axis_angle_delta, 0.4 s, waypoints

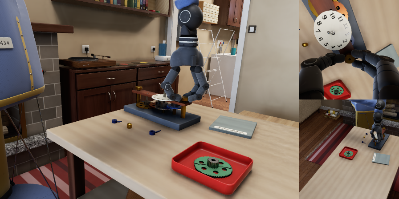R 841 -80 85, 0 0 -100, 88 47 0, 15, tips 0 -22 158, 15 15 160, -15 18 160. Camera 845 -823 278, -15 95 -26, 98 17 4

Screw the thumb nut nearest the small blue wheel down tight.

position: 0.1 -0.1 0.0; rotation: 0.00 0.00 -1.00 36.9; gripper: 0.1; thumb: 0.0 0.8 -0.3; index: 0.0 -0.5 -0.2; middle: 0.0 -0.8 -0.4
